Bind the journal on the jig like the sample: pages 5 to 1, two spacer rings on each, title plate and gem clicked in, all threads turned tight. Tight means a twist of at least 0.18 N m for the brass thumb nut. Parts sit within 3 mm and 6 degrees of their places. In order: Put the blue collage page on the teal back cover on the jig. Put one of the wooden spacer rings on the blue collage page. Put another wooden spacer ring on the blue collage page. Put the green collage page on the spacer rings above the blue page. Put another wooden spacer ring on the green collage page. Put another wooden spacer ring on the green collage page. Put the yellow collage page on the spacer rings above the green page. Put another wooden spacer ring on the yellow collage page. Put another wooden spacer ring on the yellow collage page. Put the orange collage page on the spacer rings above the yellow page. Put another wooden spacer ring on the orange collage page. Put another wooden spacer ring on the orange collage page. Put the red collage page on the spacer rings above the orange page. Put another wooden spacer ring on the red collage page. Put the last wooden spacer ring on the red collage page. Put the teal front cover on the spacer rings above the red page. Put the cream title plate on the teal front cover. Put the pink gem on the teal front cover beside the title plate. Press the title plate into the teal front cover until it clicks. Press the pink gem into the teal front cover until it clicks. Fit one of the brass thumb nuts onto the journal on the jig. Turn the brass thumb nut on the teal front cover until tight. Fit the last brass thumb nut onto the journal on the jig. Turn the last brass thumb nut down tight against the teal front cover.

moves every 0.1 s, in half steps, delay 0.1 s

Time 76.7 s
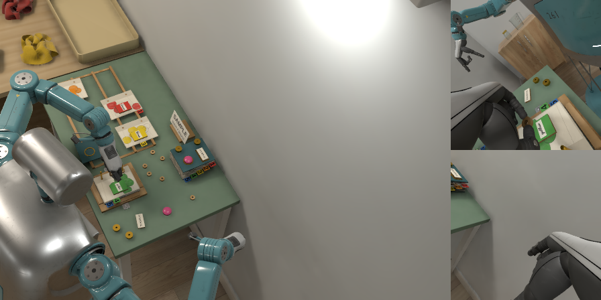C556 R549874404500600501577500564072t515488623i516606624m506544574e511845320 L447892481501600500445500583005t517468606i518439607m506457570e373848534

L461506519500542502500
L483516510500520502500
L494516503
L498508502
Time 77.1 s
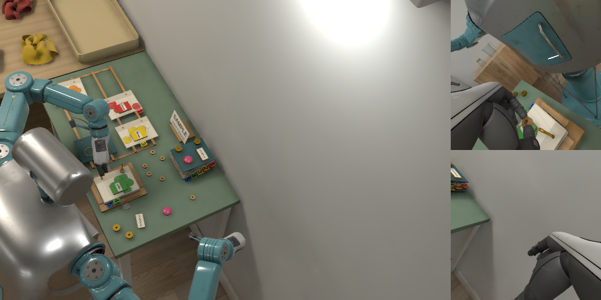C556 R549874404500600500577500564072t515488623i516606624m506544574e511845320 L439892485501600500474501596005t517468606i518439607m506457570e369850534

hold
hold
hold
L500508500
L500516500
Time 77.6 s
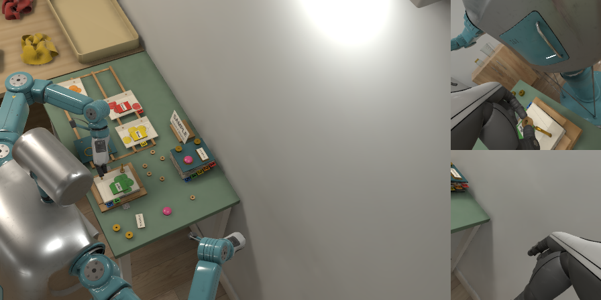C556 R549874404500600500577500564072t515488623i516606624m506544574e511845320 L438893485500600500474500597005t517468606i518439607m506457570e369850534

L500520500
L500520502
L500518502
L500514500e500498500
